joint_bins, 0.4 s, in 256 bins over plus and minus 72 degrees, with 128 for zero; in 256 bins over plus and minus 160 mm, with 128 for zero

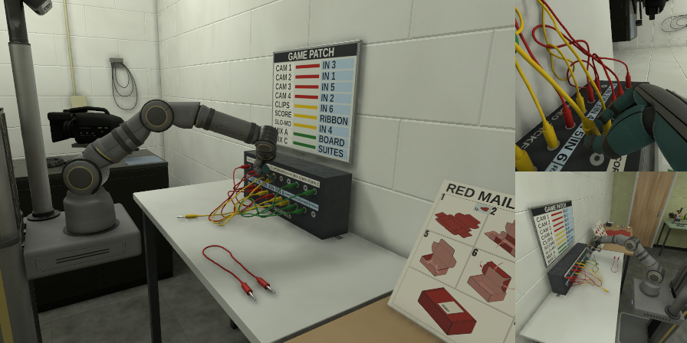R joints 22 44 -2 64 -126 -72 29, 618 -86 150, 59 6 -81, -11 99 -1, 4, tips 12 27 104, 13 49 106, 5 38 52. Torso joints 534. Base. Camera -21 -1065 459, 50 83 -24, 86 -51 1

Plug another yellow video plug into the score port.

128 124 128 135 129 129 125 0 128 126 129 127 130 129 128 128 128 128 128 128 128
